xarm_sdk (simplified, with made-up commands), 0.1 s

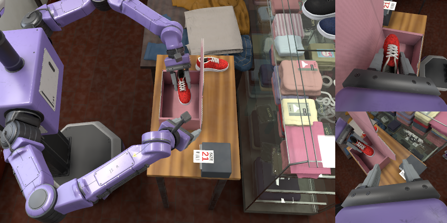R 623 -264 266, 49 53 -69, 73 -68 0, 62. L 631 -31 154, 12 -68 -73, -98 4 -20, 42. Camera 559 -689 1196, 0 47 -88, 100 -9 -5
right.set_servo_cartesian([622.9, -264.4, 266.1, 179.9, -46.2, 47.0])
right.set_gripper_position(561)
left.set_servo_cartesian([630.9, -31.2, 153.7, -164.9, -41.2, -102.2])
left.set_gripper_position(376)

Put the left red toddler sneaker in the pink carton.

right.set_servo_cartesian([622.8, -264.3, 266.2, 180.0, -46.2, 47.0])
left.set_servo_cartesian([630.7, -46.4, 151.3, -163.9, -40.3, -108.2])
left.set_gripper_position(292)
